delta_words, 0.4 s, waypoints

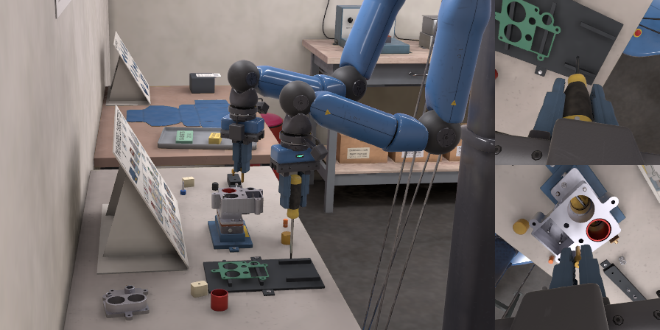R -2 567 1813, 0 100 1, -92 0 39, 10. L 110 569 1579, 0 100 0, 94 0 33, 29. Base. Camera 746, 1 30 96, 100 -2 0

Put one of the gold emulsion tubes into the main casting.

R right 1 down 7 near 26 tipaway 0 close 9 L right 0 close 29 B500500500
